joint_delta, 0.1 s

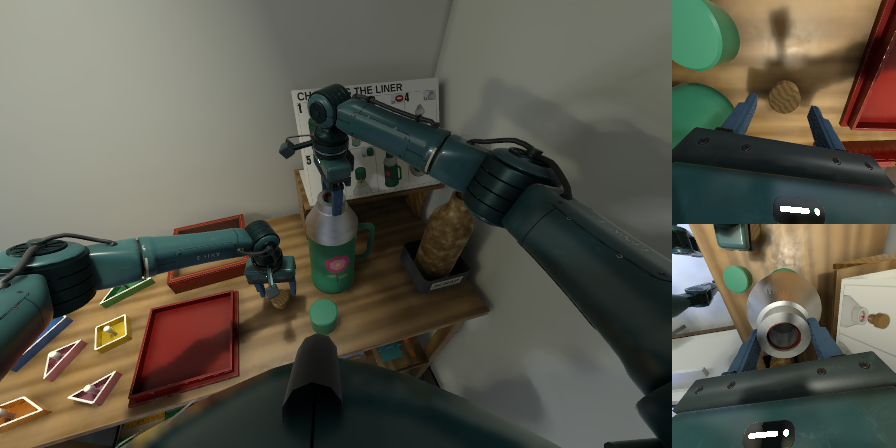R joints 82 5 -76 57 76 -97 125, 564 -23 305, 0 0 -100, 97 26 0, 63. L joints 66 26 -99 78 -108 67 -124, 474 126 74, 0 -1 -100, 0 100 -1, 71. Torso joints 509. Base. Camera 109 -5 680, 71 -4 -70, -6 -100 0

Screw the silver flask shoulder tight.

R490496504496487500603487 L500499500498501500498500 B500500500
